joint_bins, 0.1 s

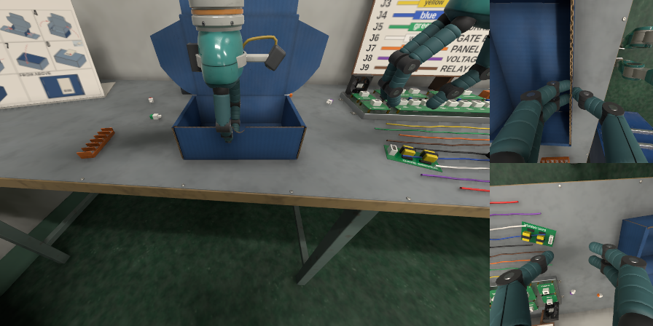R joints 69 76 -53 115 85 -82 -31, 452 -268 930, 13 7 -99, 8 99 8, 53, tips 0 -36 146, 12 34 147, -12 34 146. L joints 80 34 -65 97 73 -93 74, 449 30 866, 4 -1 -100, -100 3 -4, 0, tips 0 8 145, 12 -7 147, -12 -7 146. Torso joints 468. Base. Head 0 42. Camera 191 0 1024, 74 0 -67, 0 -100 0

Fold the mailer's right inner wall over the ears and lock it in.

121 139 130 129 130 132 121 129 128 123 128 128 132 128 128 132 128 128 128 128 128 128 128 128 0 128 129 128 128 127 128 128 127 128 128 128 128 128 128 128
